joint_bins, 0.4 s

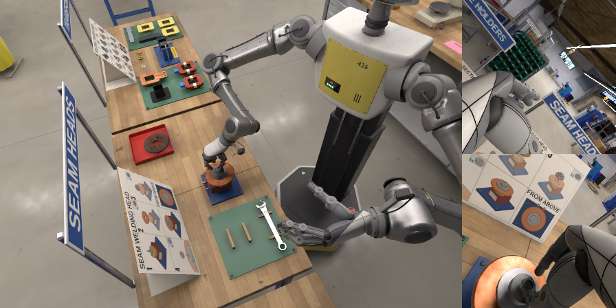R joints 46 53 -73 122 23 -93 109, 579 -231 133, -1 0 -100, 87 -50 -1, 14, tips 15 28 135, 16 70 135, 7 47 80, -11 44 71. L joints 28 62 -11 123 70 -31 99, 649 224 534, 16 -99 -4, -98 -17 6, 104, tips 9 10 133, 25 -112 135, 7 -113 135, -11 -113 131. Torso joints 858. Base. Camera 927 371 1121, -35 -49 -80, -75 65 -7

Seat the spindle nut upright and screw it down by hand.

133 117 129 118 130 125 126 25 128 129 128 128 128 128 128 128 128 128 128 128 129 127 127 128 127 128 128 255 128 128 128 128 128 128 128 128 128 128 128 128 128 128 128 128
